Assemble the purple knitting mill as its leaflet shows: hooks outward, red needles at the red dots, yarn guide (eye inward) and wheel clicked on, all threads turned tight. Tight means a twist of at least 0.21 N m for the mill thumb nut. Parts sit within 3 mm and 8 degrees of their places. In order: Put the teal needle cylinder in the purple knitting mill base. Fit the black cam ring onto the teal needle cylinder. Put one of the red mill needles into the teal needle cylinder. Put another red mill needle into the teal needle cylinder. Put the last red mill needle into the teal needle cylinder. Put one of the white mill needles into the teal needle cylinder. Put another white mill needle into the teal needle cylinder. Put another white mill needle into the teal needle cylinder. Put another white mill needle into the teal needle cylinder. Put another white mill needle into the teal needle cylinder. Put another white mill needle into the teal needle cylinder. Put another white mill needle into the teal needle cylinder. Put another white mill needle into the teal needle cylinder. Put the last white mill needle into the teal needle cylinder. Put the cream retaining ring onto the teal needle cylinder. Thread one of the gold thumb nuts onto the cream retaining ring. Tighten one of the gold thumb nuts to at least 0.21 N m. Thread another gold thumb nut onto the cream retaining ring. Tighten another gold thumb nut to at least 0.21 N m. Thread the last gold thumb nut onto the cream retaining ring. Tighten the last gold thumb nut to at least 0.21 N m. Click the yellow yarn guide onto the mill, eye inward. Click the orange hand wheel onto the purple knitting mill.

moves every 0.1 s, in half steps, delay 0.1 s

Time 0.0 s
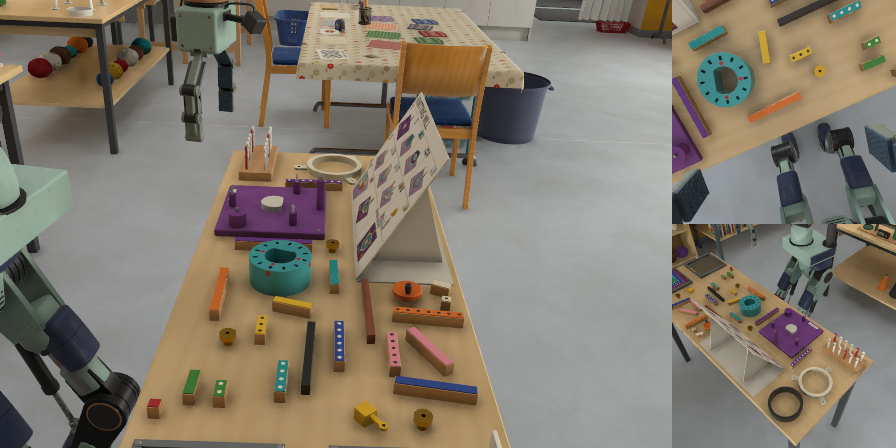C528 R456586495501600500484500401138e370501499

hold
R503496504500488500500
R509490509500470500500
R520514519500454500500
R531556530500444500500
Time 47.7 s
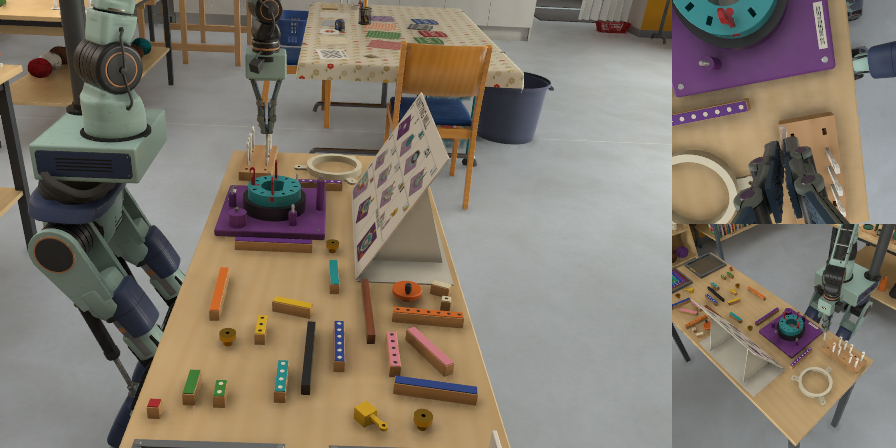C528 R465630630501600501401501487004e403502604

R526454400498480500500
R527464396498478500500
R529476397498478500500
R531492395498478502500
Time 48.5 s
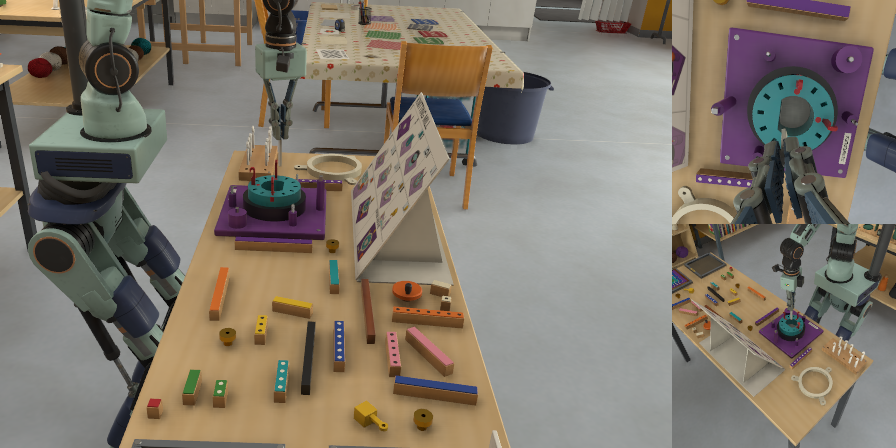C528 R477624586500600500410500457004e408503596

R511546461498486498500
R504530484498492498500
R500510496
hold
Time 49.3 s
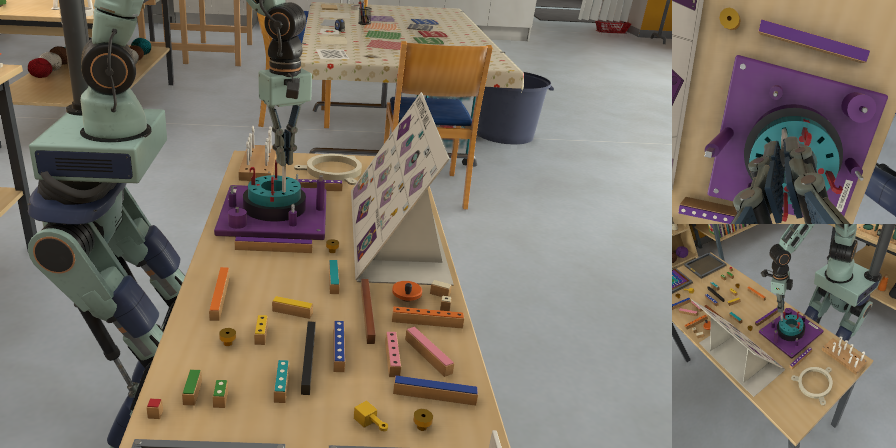C528 R479632579501600500414501450004e415505597

R500516502
R500528502
R500542500
R500546500
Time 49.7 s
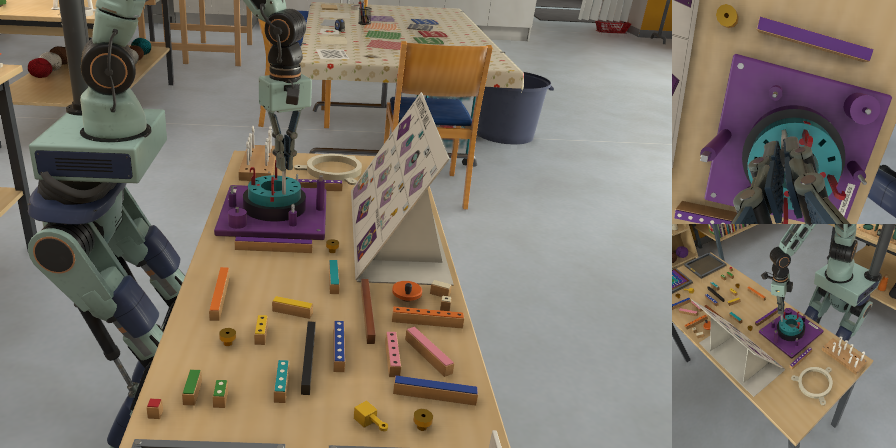C528 R479637579500600500413500450004e419507598

R500540500
R500524500
hold
R500500500
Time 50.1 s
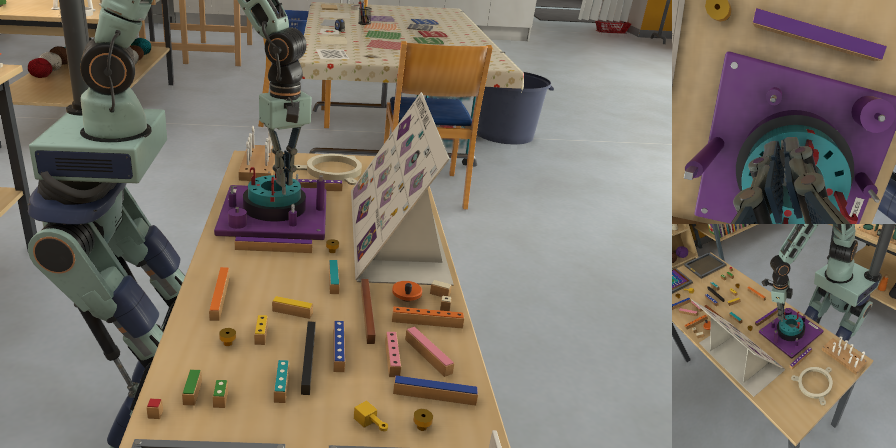C528 R479644579501600500413501450004e424508598

hold
R500500500500500500510
R500500500500500500504
hold
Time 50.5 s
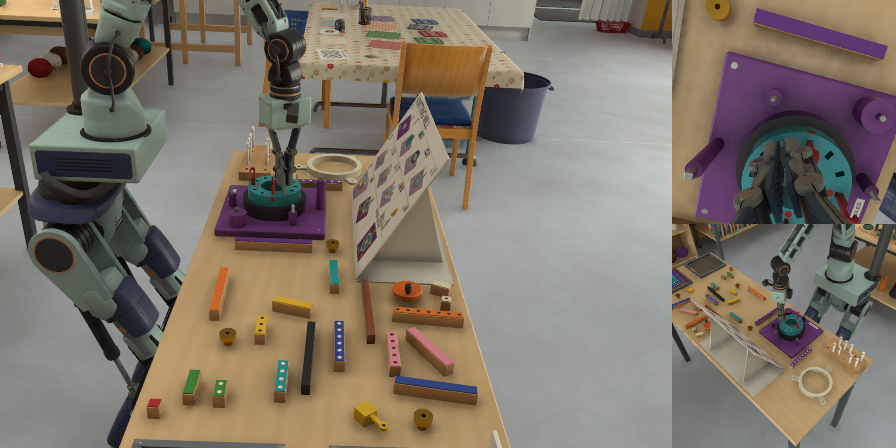C528 R479644579501600500413501450006e424508598

hold
R500496500
R500476500
R500456504500502500510
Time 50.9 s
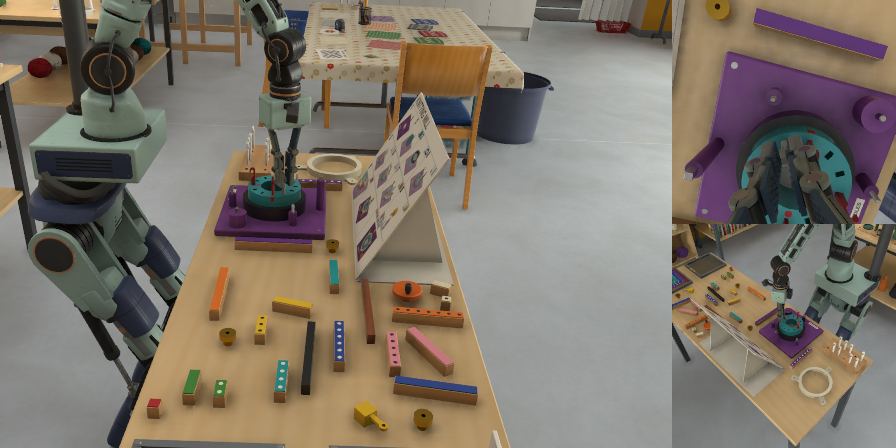C528 R479643579501600500414500450010e422508598

R492446531500510500500
R487450561500520500500
R479472586500522500500
R476496600500520502500
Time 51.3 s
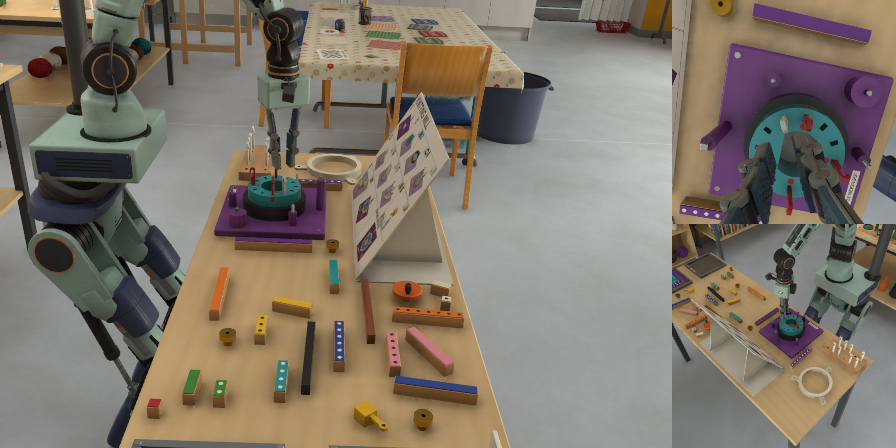C528 R477632590501600500408501460020e411504599

R475510606500518502500
R475512606500518500500
R473510604502520500500
R475510606502520500500
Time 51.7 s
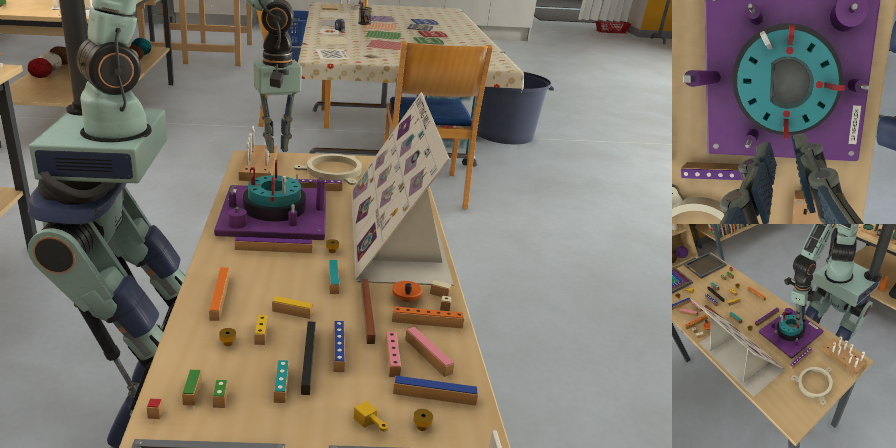C528 R471634613501600499404501474020e408503605

R478512602502518500500e495506540
R475512604502518500500
R475512606502520500500
R476518600502520500500
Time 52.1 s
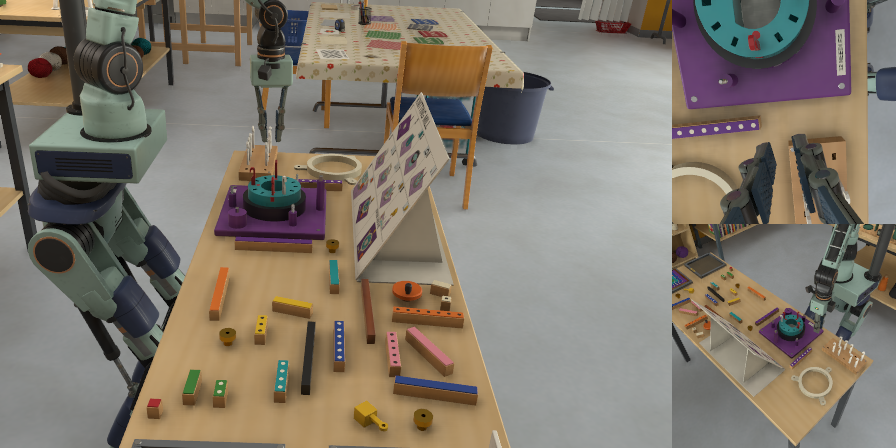C528 R465637636501600499401500487020e407505614

R482538582502518500500
R487556555502516500500
R495558526502512500500
R499548508
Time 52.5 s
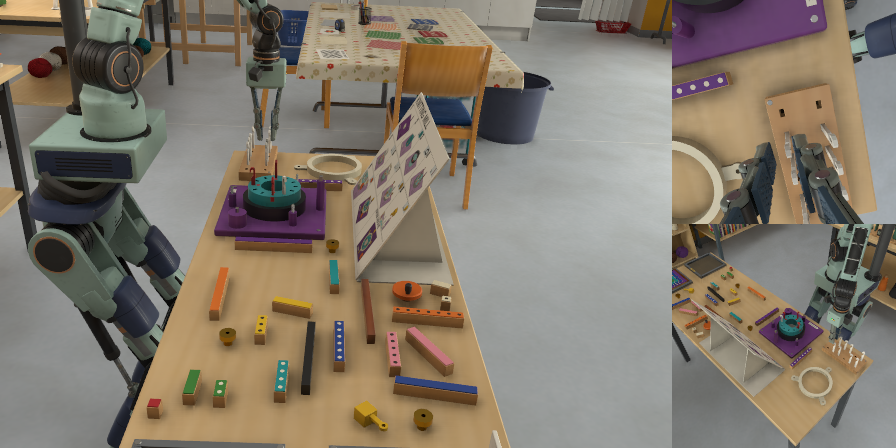C528 R462646649500600500400500499020e411510625

R500528500
hold
hold
hold
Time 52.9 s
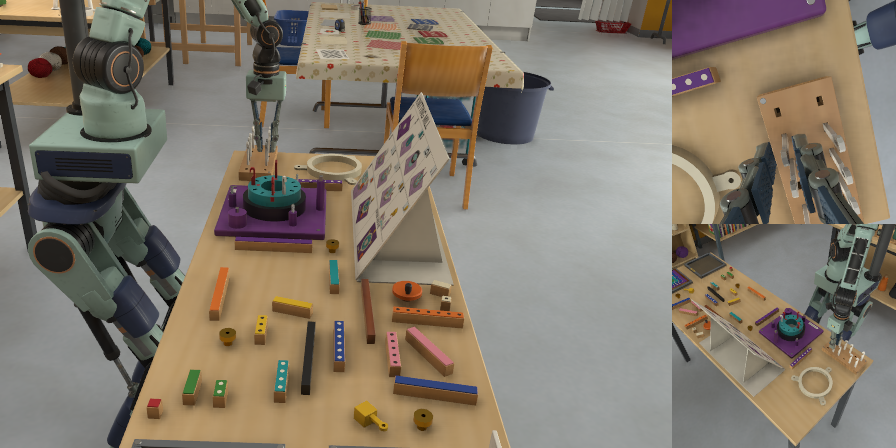C528 R462651649500600500400500500020e413512626

R500500500500500500480
hold
hold
hold
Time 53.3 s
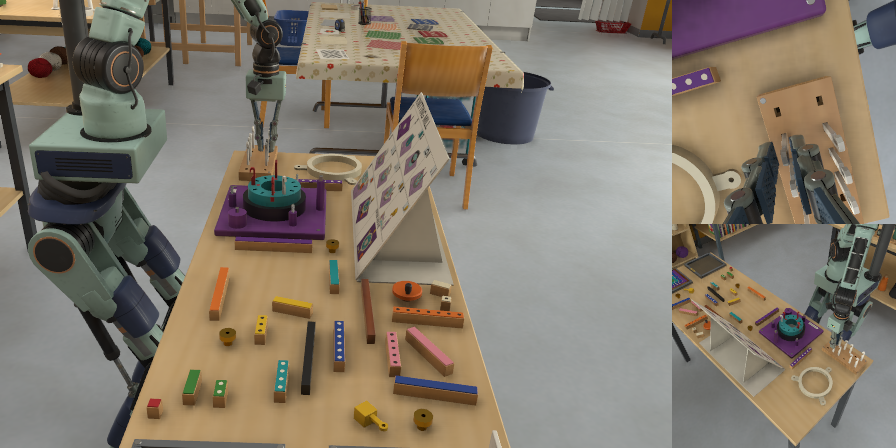C528 R462651649500600500400500500004e413512626

hold
hold
R500496500
R500474500
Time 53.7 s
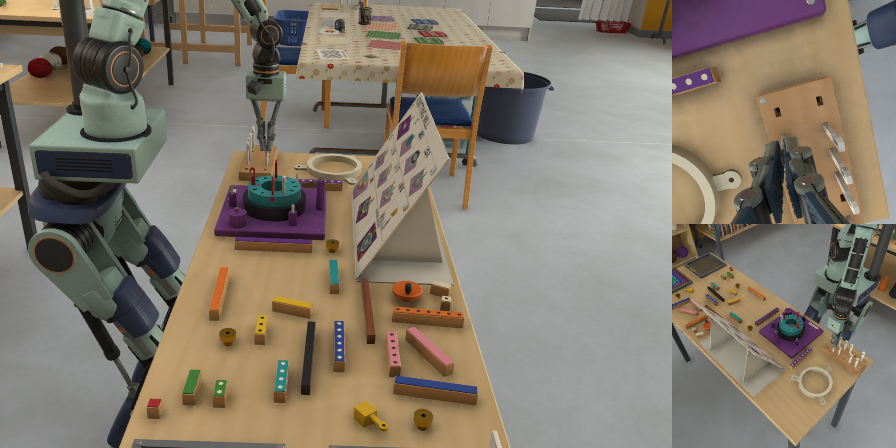C528 R462651649500600500400500500004e413511626

R501452494500502500500
R502436470500510500500
R503432442500518500500
R504448418498520500500
